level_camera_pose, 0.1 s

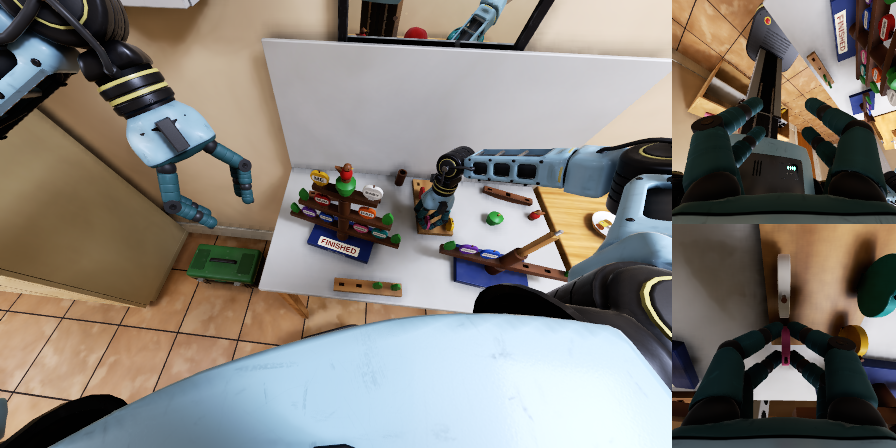R 289 617 362, -1 99 -17, 100 0 -8, 1, tips 19 -7 130, 19 10 130, -19 10 130, -19 -8 130. L -165 271 190, 29 91 -31, 73 0 68, 43, tips 19 29 131, 19 -30 131, -19 -30 131, -19 29 131. Base. Head -14 60. Camera 661, 0 87 50, 100 0 0
R572654340499599483600500492001t500500500i500500500m500500500r500500500 L459568298529591469573500568043t500500500i500500500m500500500r500500500 B500500500 E500500

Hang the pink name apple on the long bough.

R572651340499599483600500492000t500522486i500464473m500465474r500534475 Lm500501500
